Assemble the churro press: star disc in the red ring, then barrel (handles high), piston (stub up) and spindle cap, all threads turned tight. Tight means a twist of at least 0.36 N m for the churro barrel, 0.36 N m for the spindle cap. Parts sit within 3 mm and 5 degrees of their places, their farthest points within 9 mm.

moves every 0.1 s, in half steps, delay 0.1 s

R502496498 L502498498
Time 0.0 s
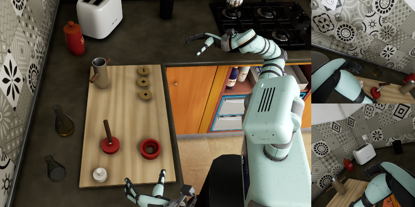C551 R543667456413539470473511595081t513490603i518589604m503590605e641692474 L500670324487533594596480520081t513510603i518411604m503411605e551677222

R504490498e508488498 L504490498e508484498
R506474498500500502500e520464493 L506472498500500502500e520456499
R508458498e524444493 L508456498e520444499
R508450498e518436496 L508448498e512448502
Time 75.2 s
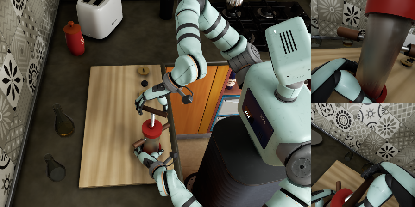C551 R504669378498599484400499509062t504502604i518575606m507578605e536620457 L504729379520555581597499477073t512507604i519423606m503421606e570713286

R502496502500470500500t508500501i500501500m497500500 Lt503478503i499515500m500508500
R502496500500470500500t506508501i500494500m498491500 L500496500t499500500i501500500m501500500
R502496500500470500500t504506501i500498500m499493500 Lt499501499i501499500m500499500
R504496500498468500500t502497501i500504501m500502501 Lt499501499i501498500m500498500
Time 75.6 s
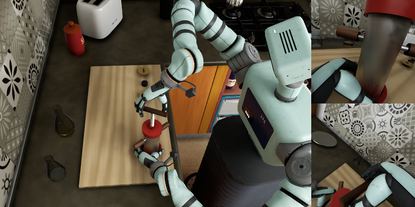C551 R504669378502599485401499484055t511505605i518571606m504573606e533625463 L504729379518555582598500479076t513509604i519421606m503420606e571714286

R504486500496474502500t501486499i500515499m500515500 L502494500t499501499i500498500m500498500
R504470502494486504500t501484498i500516498m500518499 Lt499502498i500497500m500497500
R508454506492496508500i500512498 Lt500510495i499488497m500487497
R514444514488500510500 L504494502t498510495i499487496m500487497
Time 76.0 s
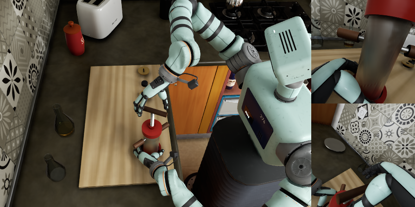C551 R505665378502598482405496469080t513493604i518585605m503586606e532628468 L504729379518554582598500479081t512511602i519418606m503417606e571714286

R525450529484500512500 L502486490t501507497m500490497
R539470547484500512500m500501500 L497470468t501501499
R547484557486500512500t500499500 L491454448t502498501i499498499
R547488557488500510500 L488440432t501497502
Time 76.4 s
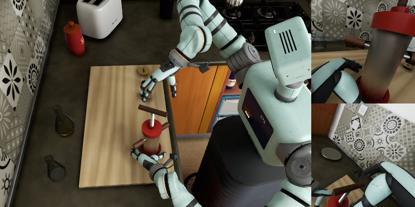C551 R511657385493595471406484470081t513490603i518589604m503589605e538627478 L503724374517554582598500479081t512519598i518406602m503405603e571711283

R545488555488500510500 L486432420t499498501
R545490553488500510500 L486434418t500499501
R539492545490500508500 L488440428
R527492533492500504500 L489452444
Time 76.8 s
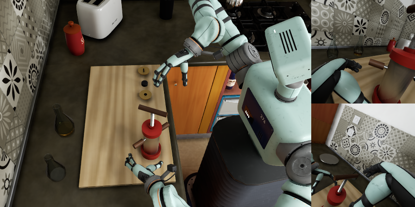C551 R520654397485591461408473472081t513489603i518589604m503590605e548631493 L499711356517555582598500479081t512517600i517405601m503405602e574702275

R515496520496500502500 L495470464
R508498508 L498486486
hold
hold
